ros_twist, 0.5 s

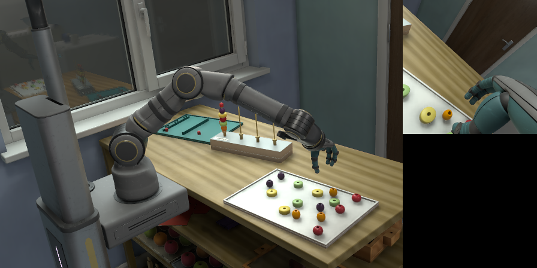R 483 -362 124, 9 9 -99, 100 -4 9, 42, tips 12 12 104, 20 66 105, 5 67 105. Base. Camera -477 -1148 746, 53 76 -37, 79 -61 -12

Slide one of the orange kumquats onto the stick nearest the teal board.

twist: {linear: {x: -0.147, y: -0.114, z: -0.095}, angular: {x: 0.35, y: 0.06, z: -0.38}}
gripper: {position: 0.042}
thumb: {thumb_x: 0.000, thumb_y: 0.000, thumb_z: 0.000}
index: {index_x: 0.000, index_y: 0.000, index_z: 0.000}
middle: {middle_x: 0.000, middle_y: 0.000, middle_z: 0.000}
cmd_vel: {linear: {x: 0.000, y: 0.000}, angular: {z: 0.000}}
